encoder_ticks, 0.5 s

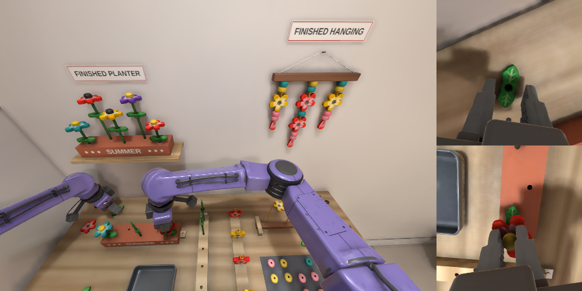R joints 87 8 93 95 -60 -102 25, 404 106 125, -1 14 -99, 100 7 0, 17. L joints 104 56 56 84 -56 -69 -3, 576 350 33, 13 -12 -98, -69 -72 0, 32. Torso joints 713. Base. Camera 135 -19 643, 78 -18 -60, -22 -97 0
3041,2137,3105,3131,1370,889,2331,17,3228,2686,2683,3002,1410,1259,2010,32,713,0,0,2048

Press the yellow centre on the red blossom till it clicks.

3043,2140,3104,3137,1371,890,2334,27,3228,2686,2683,3002,1410,1259,2010,32,713,0,0,2048
